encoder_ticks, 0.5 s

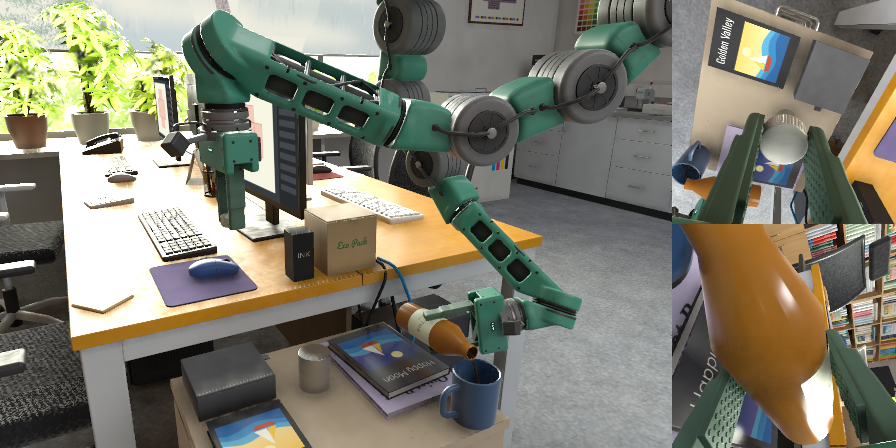R joints -88 -7 38 27 60 147 -16, 204 15 726, 79 -59 -18, 12 -13 98, 58. L joints -33 46 10 57 121 147 143, 534 -104 975, 0 0 -100, -17 -99 0, 31. Torso joints 301. Base. Camera 889 515 1193, -64 -71 -29, -74 67 0
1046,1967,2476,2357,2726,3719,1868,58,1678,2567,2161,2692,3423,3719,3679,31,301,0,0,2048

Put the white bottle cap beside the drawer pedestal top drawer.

1040,1868,2508,2508,2761,3673,2008,49,1678,2567,2161,2693,3422,3720,3679,0,301,0,0,2048
